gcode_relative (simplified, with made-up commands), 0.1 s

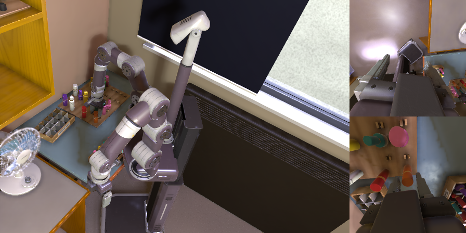R 301 -385 90, 2 1 -100, -88 47 -1, 44. L 251 331 355, 1 1 -100, 59 -81 0, 94. Base. Camera 247 931 1426, -24 -69 -69, -97 12 21

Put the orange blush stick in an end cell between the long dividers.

T1 G91 G1 X0.0 Y0.0 Z0.0 A0.0 B0.0 C0.0 S21.1
